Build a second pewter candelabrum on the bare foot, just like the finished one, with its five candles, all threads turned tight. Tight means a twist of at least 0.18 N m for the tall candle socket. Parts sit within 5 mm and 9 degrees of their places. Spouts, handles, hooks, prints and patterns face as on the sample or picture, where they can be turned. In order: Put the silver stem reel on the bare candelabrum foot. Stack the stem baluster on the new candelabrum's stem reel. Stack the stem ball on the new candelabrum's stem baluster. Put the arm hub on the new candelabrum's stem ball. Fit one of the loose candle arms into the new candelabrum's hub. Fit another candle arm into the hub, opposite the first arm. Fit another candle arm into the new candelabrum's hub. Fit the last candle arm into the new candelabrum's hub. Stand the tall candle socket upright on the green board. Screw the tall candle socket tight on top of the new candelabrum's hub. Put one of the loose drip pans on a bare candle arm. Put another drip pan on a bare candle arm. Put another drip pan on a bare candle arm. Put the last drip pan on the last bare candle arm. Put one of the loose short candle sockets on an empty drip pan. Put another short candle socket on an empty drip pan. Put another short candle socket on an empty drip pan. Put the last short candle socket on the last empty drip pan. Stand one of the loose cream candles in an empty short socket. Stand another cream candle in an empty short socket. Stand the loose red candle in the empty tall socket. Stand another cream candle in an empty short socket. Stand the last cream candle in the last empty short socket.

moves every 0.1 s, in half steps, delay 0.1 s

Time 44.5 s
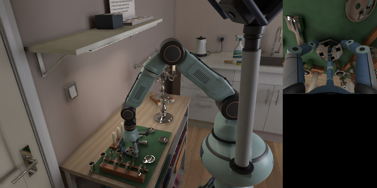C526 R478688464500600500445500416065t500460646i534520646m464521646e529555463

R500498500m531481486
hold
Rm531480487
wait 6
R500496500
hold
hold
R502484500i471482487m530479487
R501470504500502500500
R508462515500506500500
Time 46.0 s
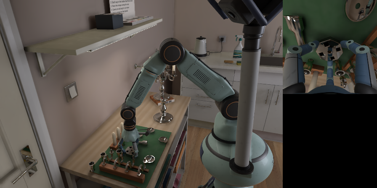C526 R478687464500600500445500416064t500460646i533520646m465521646e530554463

R514460530500508500500
R522456549500512500500
R530450564500516502500
R535446575502518502500
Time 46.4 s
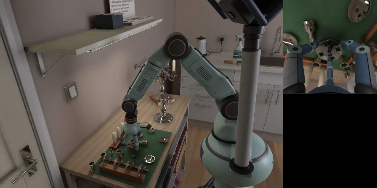C526 R481679470500600500440500420064t500460646i533520646m465521646e536549466

R536446581502520500500
R536448583502520500500
R538448583500520500500
R538446583500520500500
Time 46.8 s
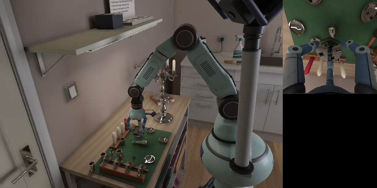C526 R488668487498600501429499429064t500460646i533519646m465521646e546541472

R538448585502520500500i471481487
R538450585502520500500
R538450583500520500500
R538450585500520500500
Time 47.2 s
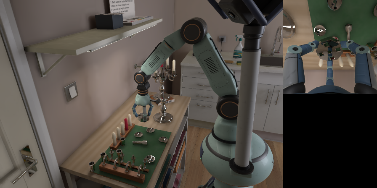C526 R497657506498600501420499441064t500460646i533519646m465521646e556537477

R538452587500520500500
R538454585500520498500
R538456587500520498500
R538458587500518498500
